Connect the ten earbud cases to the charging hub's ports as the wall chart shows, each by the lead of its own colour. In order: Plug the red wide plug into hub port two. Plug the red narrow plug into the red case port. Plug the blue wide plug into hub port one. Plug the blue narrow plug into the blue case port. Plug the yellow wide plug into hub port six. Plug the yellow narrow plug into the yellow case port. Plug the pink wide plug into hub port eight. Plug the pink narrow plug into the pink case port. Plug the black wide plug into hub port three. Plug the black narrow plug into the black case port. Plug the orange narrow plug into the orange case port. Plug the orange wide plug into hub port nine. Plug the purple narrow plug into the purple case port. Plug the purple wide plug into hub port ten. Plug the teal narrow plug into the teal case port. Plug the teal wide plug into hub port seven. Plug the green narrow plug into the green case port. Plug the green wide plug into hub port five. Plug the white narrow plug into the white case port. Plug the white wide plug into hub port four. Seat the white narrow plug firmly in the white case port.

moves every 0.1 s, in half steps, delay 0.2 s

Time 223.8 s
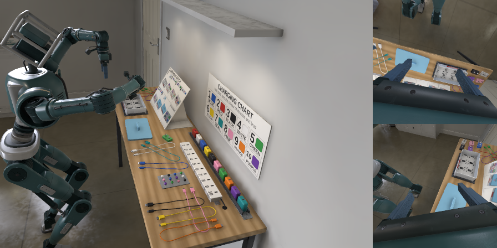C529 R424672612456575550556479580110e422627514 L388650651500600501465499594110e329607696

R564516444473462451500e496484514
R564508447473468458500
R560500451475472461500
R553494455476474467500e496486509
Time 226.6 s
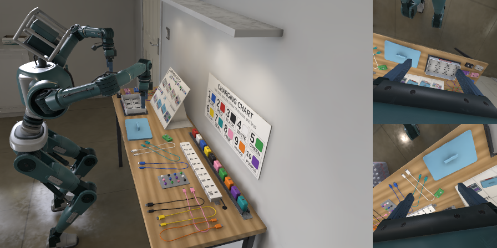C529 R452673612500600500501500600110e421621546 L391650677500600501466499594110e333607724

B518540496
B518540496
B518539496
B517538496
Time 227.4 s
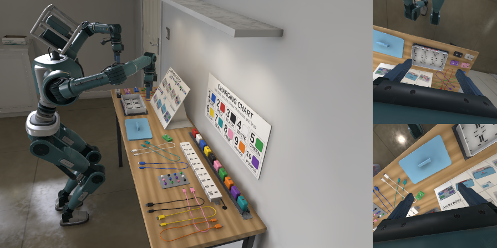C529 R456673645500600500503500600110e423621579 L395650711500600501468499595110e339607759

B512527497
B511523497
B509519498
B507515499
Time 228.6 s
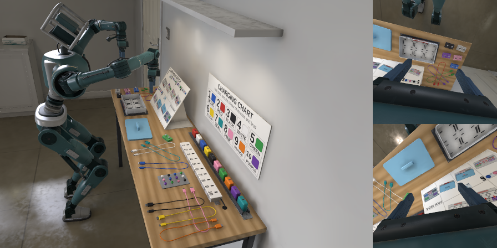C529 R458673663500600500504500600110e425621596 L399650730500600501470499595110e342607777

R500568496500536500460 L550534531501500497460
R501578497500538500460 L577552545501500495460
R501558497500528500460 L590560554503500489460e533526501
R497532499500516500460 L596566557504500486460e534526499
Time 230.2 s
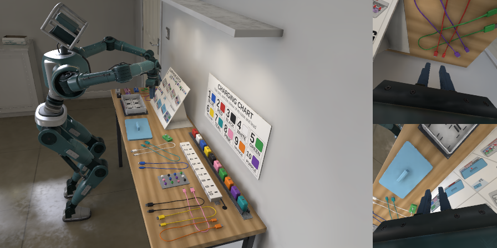C529 R458688663500600500530500595019e426626595 L466703770541590514469500595024e371638772

L537572520503500489500
L519544509
L506520503
L503502501501500497500
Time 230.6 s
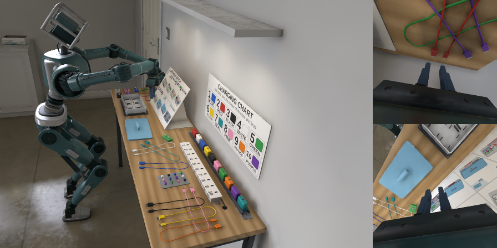C529 R458688663500600500530500595019e426626595 L475718775548586516469500595024e376649767

L500500500
hold
hold
L501510497507496484500
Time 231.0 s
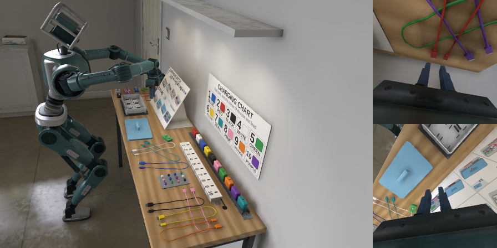C529 R458688663500600500530500595019e426626595 L475719775549586516469500595024e376649767

L502522492511494468500
L499530487510498466500e483508522
Re500506500 L498528489507500473500e482528517
L499520494504498484500e488528512
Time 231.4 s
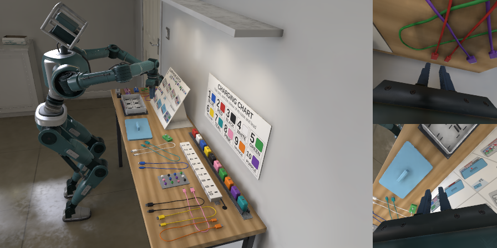C529 R458688663500600500530500595019e426626595 L475722774562575522467499594024e374649770

L501506497502498492500
hold
hold
L501500502
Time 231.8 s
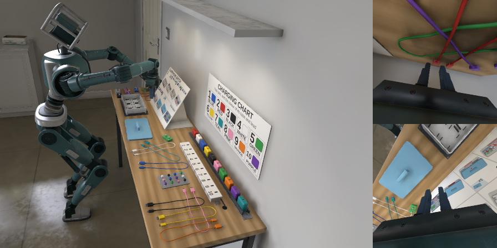C529 R458687663500600500530500595019e426627595 L475725773568570524466500594024e372652772

hold
hold
L500504500
L500508500
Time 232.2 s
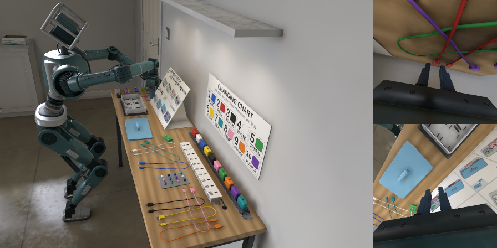C529 R458688663500600500530500595019e426627595 L475725773567570524466500594024e372652772

L500510500
L499510498
L499510498
L500510500
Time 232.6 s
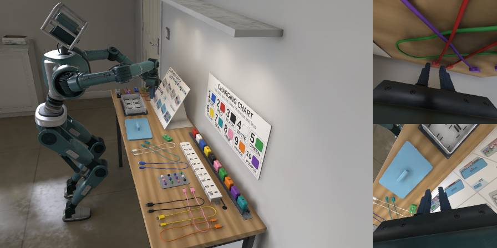C529 R458688663500600500530500595019e426627595 L475727773567570524466500594024e372653771

L501510502
L501512502
L500500500
hold
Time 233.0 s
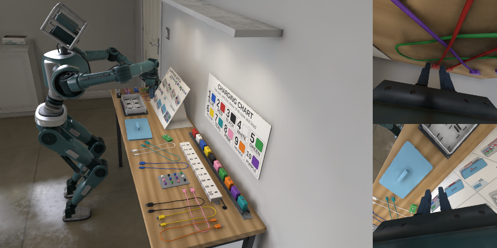C529 R458687663500600500530500595019e426626595 L475728773568569524466500594024e373654771

hold
hold
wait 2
L502482503496500514500e504486495
L505464504491500528500e514484487
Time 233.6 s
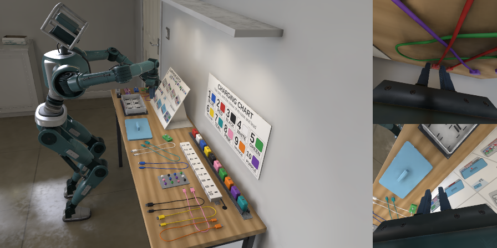C529 R458688663500600500530500595019e426627595 L475728773567570524466500594024e373654771

L505452501486500536500e517490481
L500468496488502530500
L500486496494502517500
hold
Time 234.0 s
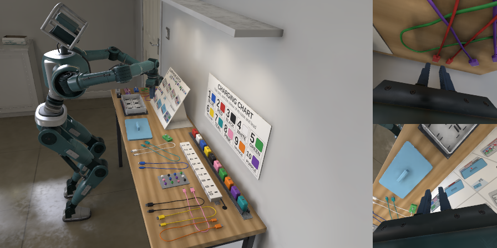C529 R458687663500600500530500595019e426627595 L476720774553583519466500594024e376652768

L500500500498500501500
hold
L498500501500500500500
hold
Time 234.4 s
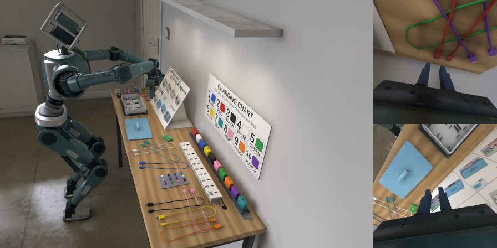C529 R458688663500600500530500595019e426627595 L476720773549586517467500594024e376652767

hold
L499504503506500490500
L497508502510502473500
L493516500511504468500
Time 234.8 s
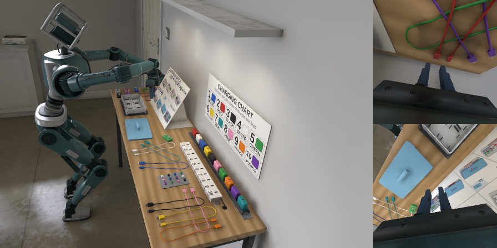C529 R458688663500600500530500595019e426627595 L475719773549585517467500594024e376651768

L494524497510504469500
L497528495507502480500
L497528499503500489500
L500520500
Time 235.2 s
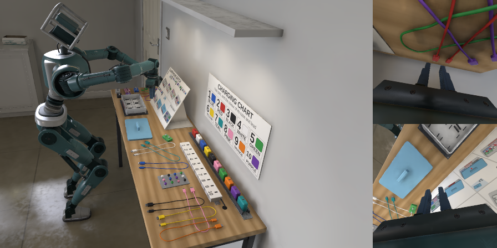C529 R458687663500600500530500595019e426627595 L474724773566571522469499595024e370653773

L500518500
L502512499
L500506500
hold
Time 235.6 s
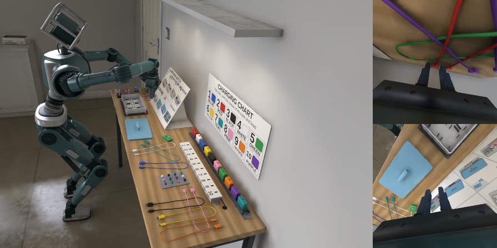C529 R458687663500600500530500595019e426627595 L474727773568569523468500595024e371656773

hold
L500504500501500502477
L500502500
hold
hold
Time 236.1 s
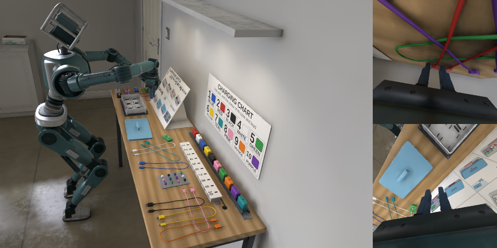C529 R458688663500600500530500595019e426627595 L474727772569569523469499595017e371656773

hold
hold
hold
R479492487 L494468501498500501500
R455482471 L487434501498494504500
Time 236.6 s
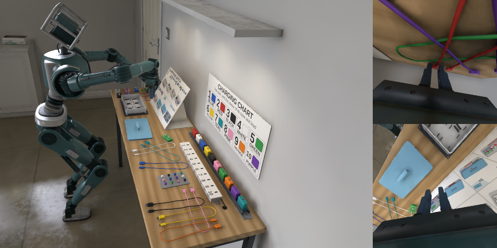C529 R458687663500600500530500595019e426627595 L474727773568569523469499595016e371656773

R432470454 L473398497493478516500
R419464445 L458390495486460531500
R413464442e466478425 L448390494478448538500
R412464440e462482427 L444398491472446539500
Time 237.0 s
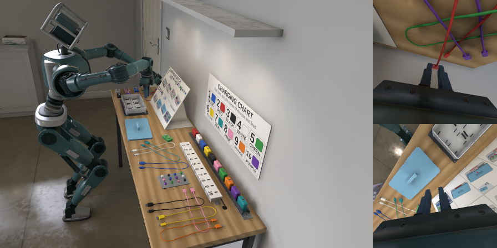C529 R445682655500600500530500595019e422624583 L469710773557577529455500589016e368644775

R409464440e459486429 L442404492469444539500
R413464442 L439410491466446536500
R425470451 L438412490463446531500
R443476462 L438414492460446526500
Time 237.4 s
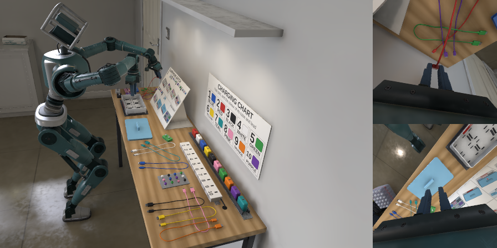C529 R427675642500600500530500595019e414621568 L457690771522594526424500565016e371633771

R466486478498500501500 L438416492458444522500
L437416491456444519500
L437414491455444515500
L439416491453446511500
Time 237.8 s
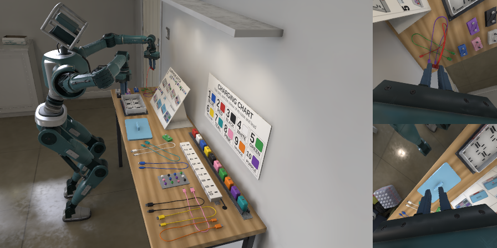C529 R419672637500600500530500595019e410621563 L444672770501600501405501531016e369627771

L444414491452446505500
L447410492452444500500
R500500500 L448404491453446495500
L452402489453446491500e419492543
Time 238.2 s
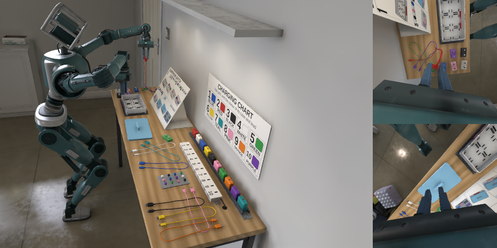C529 R419672637500600500530500595019e410621563 L432654768503595469400501491016e359625778

L455396490454446485500
L457390490455446482500
L462380490458448480500
L467368491463450476500
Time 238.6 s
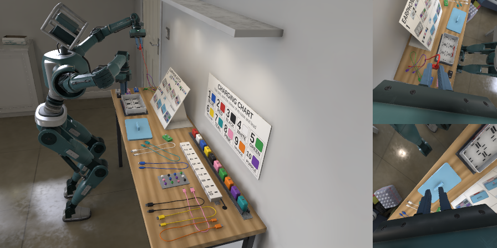C529 R419672637500600500530500595019e410621563 L422632766529579447411501454016e341624786

L474364492470456476500
L480364493476466479500e467472496
L488384495487480489500e495458484
L494408497e517454478
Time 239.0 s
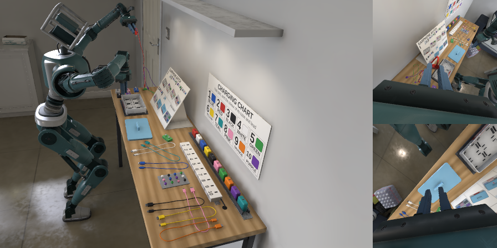C529 R419672637500600500530500595019e410621563 L416605764558560445431501428016e329622788

L500448500e519468482
L501478502
L501496502
hold
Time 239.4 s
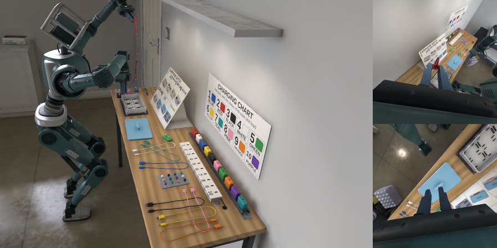C529 R419672637500600500530500595019e410621563 L416592764561558446433500426016e332615785

hold
hold
hold
hold
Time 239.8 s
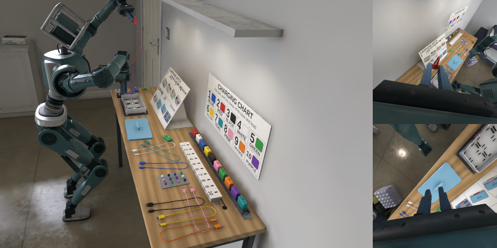C529 R419672637500600500530500595019e410621563 L416592764561558446433500426016e332615785

hold
hold
hold
hold
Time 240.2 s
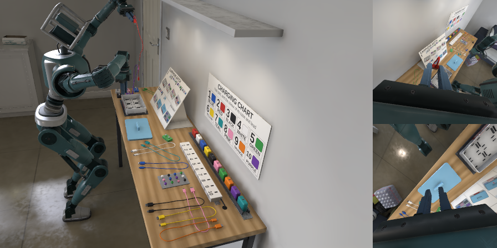C529 R419672637500600500530500595019e410621563 L416592764561558446433500426016e332615785

hold
hold
hold
hold
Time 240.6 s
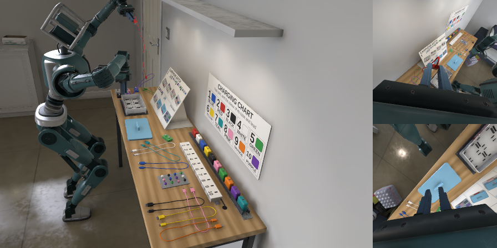C529 R419672637500600500530500595019e410621563 L416592764561558446433500426016e332615785

hold
hold
hold
hold
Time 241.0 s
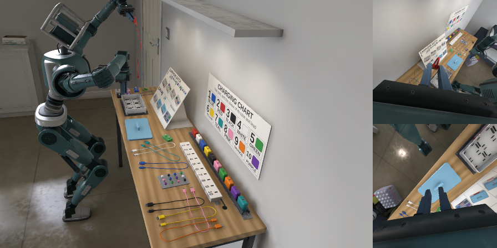C529 R419672637500600500530500595019e410621563 L416592764561558446433500426016e332615785

hold
hold
hold
hold
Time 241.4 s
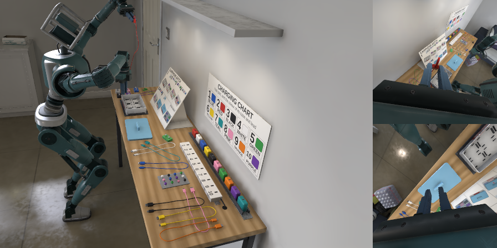C529 R419672637500600500530500595019e410621563 L416592764561558446433500426016e332615785

hold
hold
hold
hold
